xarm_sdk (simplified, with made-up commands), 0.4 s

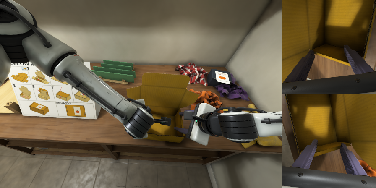R 382 -181 75, 48 17 -86, 83 -41 38, 63. L 410 10 73, 54 1 -84, -84 -9 -54, 82. Base. Head 0 49. Camera 146 0 536, 66 0 -75, 0 -100 0
right.set_servo_cartesian([382.4, -181.0, 74.7, 156.0, -19.6, 72.3])
right.set_gripper_position(418)
left.set_servo_cartesian([409.9, 9.6, 72.9, -147.4, -1.9, -85.4])
left.set_gripper_position(545)
base.move(0.0, 0.0, 0.0)
head.move(0.1, 48.7)

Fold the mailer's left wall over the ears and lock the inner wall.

right.set_servo_cartesian([378.5, -186.0, 59.7, 159.0, -18.3, 70.5])
right.set_gripper_position(408)
left.set_servo_cartesian([411.4, 15.2, 67.4, -149.8, -0.1, -85.4])
left.set_gripper_position(544)
base.move(-0.1, 0.1, 0.0)
head.move(0.2, 48.7)
